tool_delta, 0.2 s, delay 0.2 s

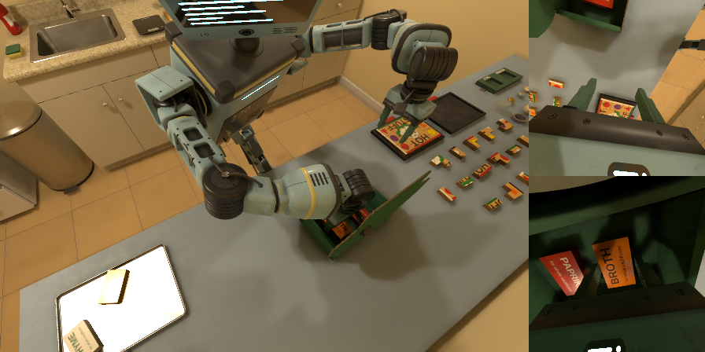R 212 701 307, 0 100 0, -83 0 -56, 60. L 371 513 516, 0 100 1, -56 -1 83, 70. Base. Camera 1584, -1 82 57, 100 2 0

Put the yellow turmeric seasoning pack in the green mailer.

R500500483500500500510 L500500500 B500500500
